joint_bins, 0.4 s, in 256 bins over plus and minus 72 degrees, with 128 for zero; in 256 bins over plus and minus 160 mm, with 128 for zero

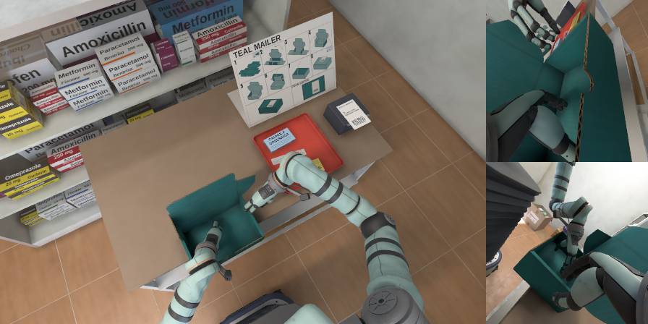R joints 39 44 -17 102 120 -99 -23, 472 -159 814, 0 17 -99, -2 99 17, 30, tips 13 20 104, 18 59 105, 3 66 110. L joints 34 15 -39 111 39 -95 38, 462 6 733, 13 11 -99, -74 67 -2, 81, tips 14 10 102, 18 -85 105, 3 -89 105. Torso joints 171. Base. Camera 258 2 1719, 38 -20 -91, -46 -89 0

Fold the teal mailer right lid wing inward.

122 128 145 109 159 121 106 48 128 136 126 127 122 127 129 115 123 128 128 128 128 128 128 128 222 128 128 128 128 128 128 128 127 128 128 128 128 128
